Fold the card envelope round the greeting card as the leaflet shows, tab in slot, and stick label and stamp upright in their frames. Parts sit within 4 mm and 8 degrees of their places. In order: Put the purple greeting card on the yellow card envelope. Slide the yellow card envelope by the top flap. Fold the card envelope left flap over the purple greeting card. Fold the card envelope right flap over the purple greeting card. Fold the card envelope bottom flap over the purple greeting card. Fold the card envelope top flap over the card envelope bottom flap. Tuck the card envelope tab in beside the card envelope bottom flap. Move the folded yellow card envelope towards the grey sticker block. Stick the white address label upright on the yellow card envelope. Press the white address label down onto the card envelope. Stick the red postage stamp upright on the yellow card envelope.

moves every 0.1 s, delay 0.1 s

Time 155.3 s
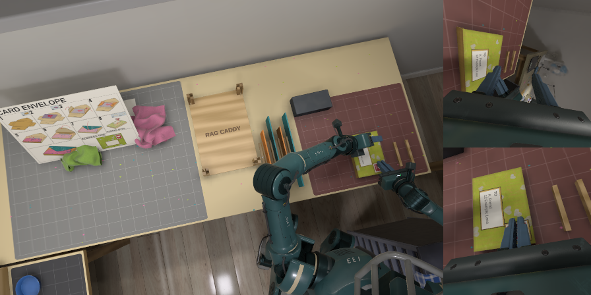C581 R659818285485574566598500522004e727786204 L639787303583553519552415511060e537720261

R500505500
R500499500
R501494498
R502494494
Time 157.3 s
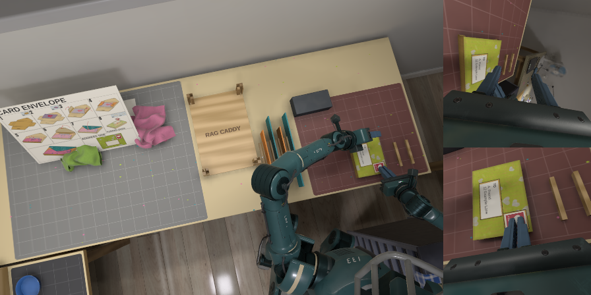C581 R660817279485574566598500522004e730786200 L638786305583553519552415512060e536720261

R496466496500502500540e499482509
R494460494500503500540e499477511
R493457493500504500536
R491456492500505500500
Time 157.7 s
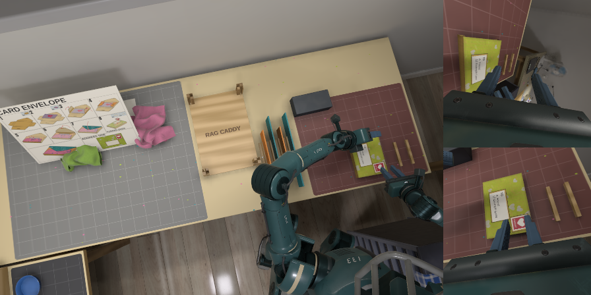C581 R659801277488574566598500518037e728776206 L638786305583553519552415512060e536720261

R493461493500504500500
R496477496500502500500
hold
hold
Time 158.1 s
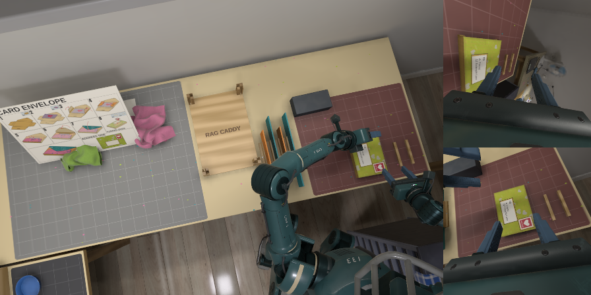C581 R656788275491574567599500513060e727771209 L638786305583553519552415512060e536720261

hold
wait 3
L500499499
hold
hold
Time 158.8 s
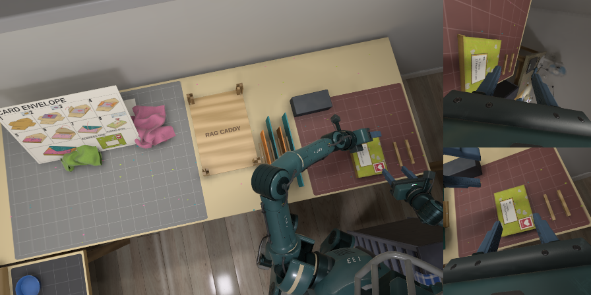C581 R656789275491574566599500513060e726771209 L638786304583553519552415512060e536720260

hold
hold
hold
hold
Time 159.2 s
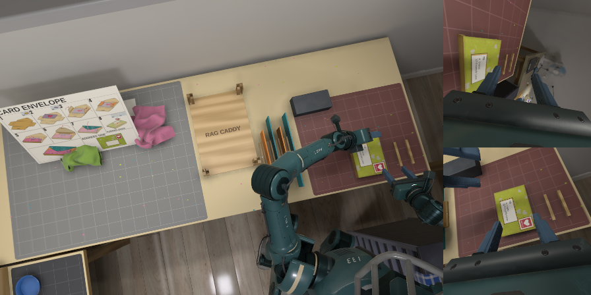C581 R656789275491574566599500513060e726771209 L638786304583553519552415512060e536720260

hold
hold
hold
hold
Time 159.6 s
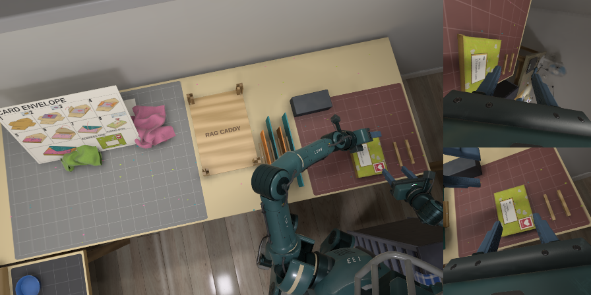C581 R656789275491574566599500513060e726771209 L638786304583553519552415512060e536720260

done
